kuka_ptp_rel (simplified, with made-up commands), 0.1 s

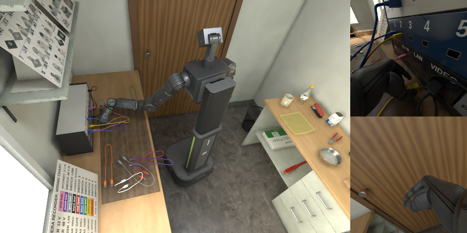R joints -8 12 2 128 21 -51 75, 500 -180 201, 56 74 -37, 76 -64 -11, 0, tips 11 33 104, 16 41 105, 5 36 57, -8 34 51, -18 34 46. L joints 21 20 52 62 -50 -67 119, 324 725 31, 28 53 -80, 88 -47 -1, 15, tips 12 -20 104, 13 -59 107, 5 -37 62, -8 -35 54, -18 -33 49. Torso joints 809. Base. Camera -759 769 1282, 53 -37 -76, -49 -87 8

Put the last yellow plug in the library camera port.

L: GRIP(15.2)
L: SET_thumb({thumb_x 0.1, thumb_y -1.1, thumb_z -0.3})
L: SET_ring({ring_x 0.0, ring_y 1.0, ring_z 0.7})
